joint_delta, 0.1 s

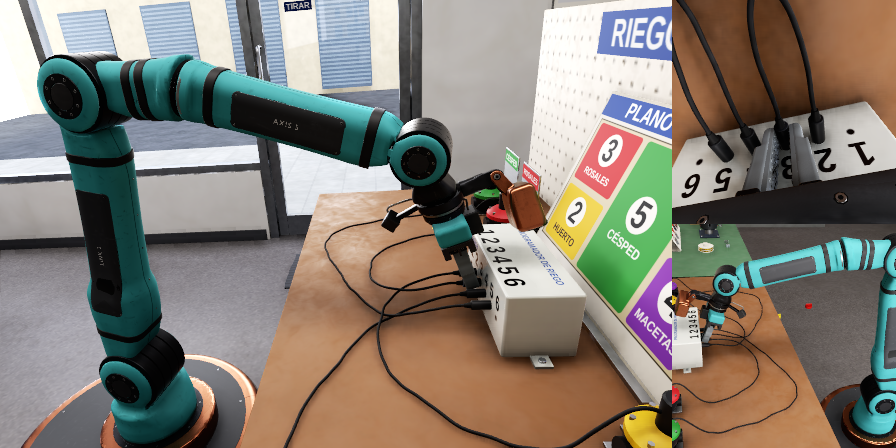R joints 15 3 104 4 54 -12, 728 -171 51, 34 -3 -94, 9 100 0, 12. Camera 531 -771 425, -1 92 -40, 100 -2 -8

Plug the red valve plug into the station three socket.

R501500500502503496488
